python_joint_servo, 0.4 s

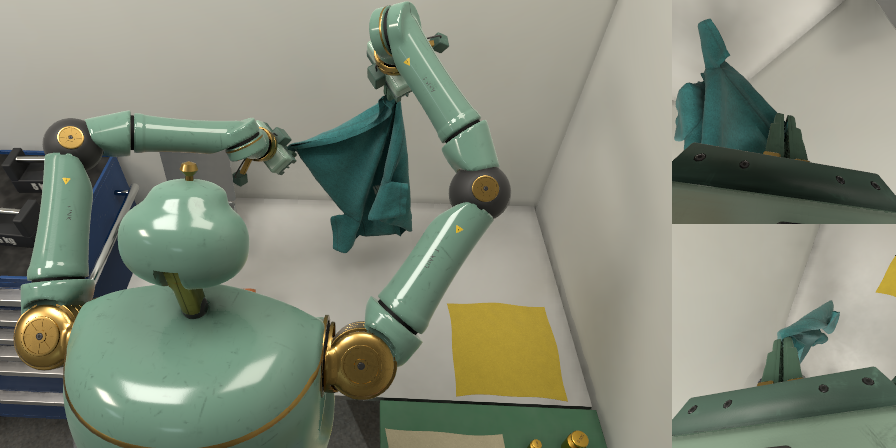R joints 137 37 -91 72 -126 120 -129, 573 -264 553, 50 -1 -87, -72 -55 -41, 2. L joints 133 10 -114 93 -115 57 25, 584 -45 371, 67 -28 -69, 66 66 36, 3. Torso joints 327. Base. Camera -321 -246 1131, 67 7 -74, 10 -100 -1
right.servo_j([2.386, 0.644, -1.580, 1.265, -2.193, 2.098, -2.249])
right.gripper.move(0.002)
left.servo_j([2.318, 0.177, -1.996, 1.623, -2.002, 0.996, 0.432])
left.gripper.move(0.003)
torso.move(0.327)
base.move(0.000, 0.000, 0.000)

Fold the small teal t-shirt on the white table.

right.servo_j([2.399, 0.692, -1.604, 1.281, -2.182, 2.089, -2.355])
right.gripper.move(0.000)
left.servo_j([2.400, 0.202, -1.937, 1.486, -1.703, 1.124, -0.151])
left.gripper.move(0.005)
